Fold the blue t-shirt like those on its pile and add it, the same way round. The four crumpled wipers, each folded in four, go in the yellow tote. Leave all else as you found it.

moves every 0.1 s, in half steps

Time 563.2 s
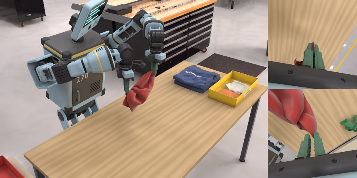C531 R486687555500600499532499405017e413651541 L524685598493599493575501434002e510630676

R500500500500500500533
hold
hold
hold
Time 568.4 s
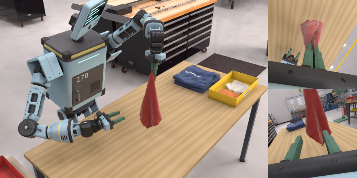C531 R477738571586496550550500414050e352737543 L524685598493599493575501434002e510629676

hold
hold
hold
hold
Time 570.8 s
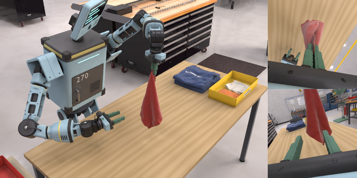C531 R477738571586496550550500414050e352737543 L524685598493599493575501434002e510629676

hold
hold
hold
hold
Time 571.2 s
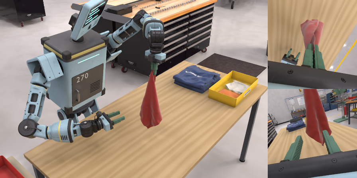C531 R477738571586496550550500414050e352737543 L524685598493599493575501434002e510629676

hold
hold
hold
hold
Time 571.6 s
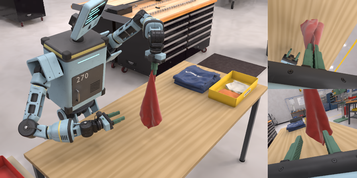C531 R477738571586496550550500414050e352737543 L524685598493599493575501434002e510629676

hold
hold
hold
hold
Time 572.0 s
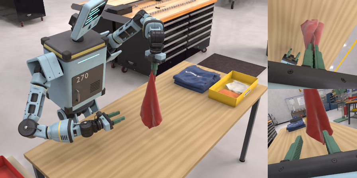C531 R477738571586496550550500414050e352737543 L524685598493599493575501434002e510629676

hold
hold
hold
hold
hold
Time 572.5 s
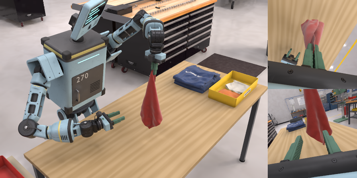C531 R477738571586496550550500414050e352737543 L524685598493599493575501434002e510629676

hold
hold
hold
hold
hold
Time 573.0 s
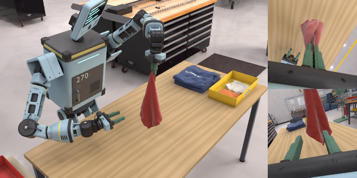C531 R477738571586496550550500414050e352737543 L524685598493599493575501434002e510629676

hold
hold
hold
hold
R501500498500500500494 L500500500500508500500
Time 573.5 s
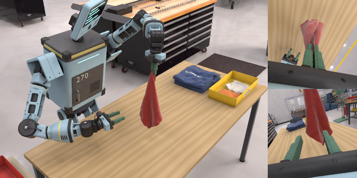C531 R477738571586496550550500414050e352737543 L524685598493599493575501434002e510629676

R503500500 L500500500498518499500
R503498500 L502500501498526499500
R506498500 L500498503500532497500
L502498501501534498500
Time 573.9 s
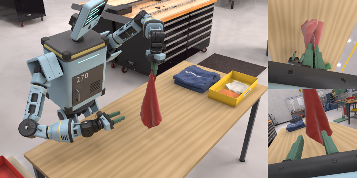C531 R478737571586496550550500414044e353737543 L524685598493600493562499422002e511631676

R506500500501502498500 L502500501501536498500
L502500501500536497500
R504500498 L502498504500536497500
R504498498 L500498503498536499500
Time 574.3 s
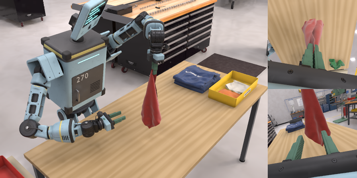C531 R479737571587495550550500413044e354738543 L524685599493600495539498408002e512632676

R506498500 L502500501498536499500
R506498500 L502500501500536497500
R506500500 L502500501501536498500
R506498500 L502500501501536498500
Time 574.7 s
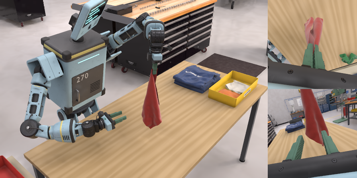C531 R480737571587495550550500413044e355738543 L525685599493600497513497401002e514634676

L502500501500534497500
R504498498501502498500 L500498503500534497500
R506500500 L500500503500536497500
R506500500 L502500501500536497500
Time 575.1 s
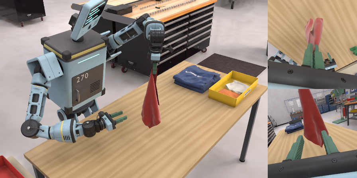C531 R481737571587494549549501413044e356738544 L525685599495600498487497401002e515635675

R506498500 L502500501500536500500
R504498498 L502500501500536500500
R504498498 L502500501500536497500
R504500498 L502498501500534497500
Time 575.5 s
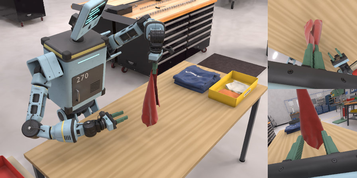C531 R482736571587494549549500413044e357738543 L525684600496600499461497408002e516637675

R506500500 L503498503500536497500e499498502
R506500500500502500500 L503500503500536497500
R504498501 L502498501500536497500
R504500501501500498500 L502502501501536498500
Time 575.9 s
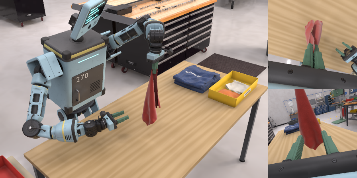C531 R483736570587494548548500412044e358738543 L526684600497600500438498422002e516637675

R506498500 L502498501498536499500
R504498498 L502498501498534499500
R504498498 L502500501501534498500
R504500498500502500500 L502500501501536498500
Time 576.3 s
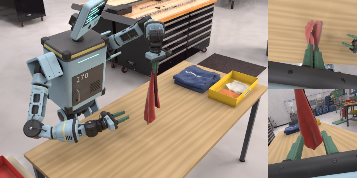C531 R484736570587493548548500413044e359739544 L526684600499600500419499441002e517638675

R506500500 L502500501500536497500
L502498501500528497500
R503498500 L500498500498520499500
L500500500500510500500
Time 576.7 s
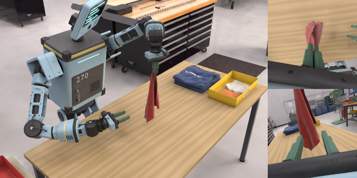C531 R485735570588493548548500412044e359739544 L526684601500600499409500459002e517639676

hold
hold
hold
hold
